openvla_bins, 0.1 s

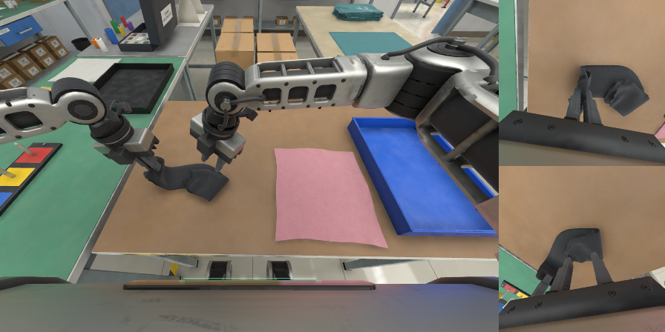R -96 -11 428, -29 53 79, 79 60 -11, 35. L -264 1 457, 11 53 84, 99 -5 -10, 7. Base. Head 0 55. Camera 1248, 0 -57 -82

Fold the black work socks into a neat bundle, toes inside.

151 131 123 125 135 138 81 146 128 123 132 126 146 12 128 128 128 128 128
